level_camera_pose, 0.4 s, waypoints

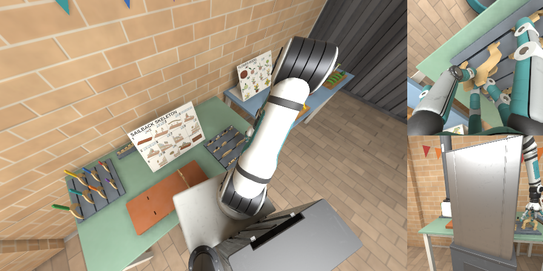R 295 785 481, 0 100 0, -63 0 78, 2, tips 0 -9 146, 95 -30 143, 6 7 147, -5 7 147, -94 -30 144. Base. Camera 913, 0 83 56, 100 0 0
R574696370500600500437500578002t500500500i500500500m500500500r500500500l500500500 B500500500

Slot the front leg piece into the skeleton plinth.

R568691370501600499434501575017t500525482i498501502m485482483r516478481l503501501
